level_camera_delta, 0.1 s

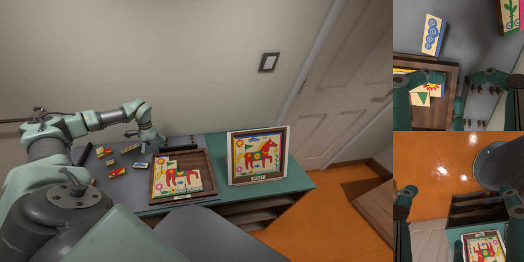R 453 319 -76, 0 100 0, -85 0 52, 142, tips 0 -82 147, 71 41 147, -71 41 147. L -230 569 491, 0 100 0, -72 0 70, 47, tips 0 31 132, 28 -16 133, -27 -15 133. Base. Camera 1417, 0 68 74, 100 0 0

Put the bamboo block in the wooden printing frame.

R500500500 L430500538500476500499t500500500i500500500m500500500 B500500500
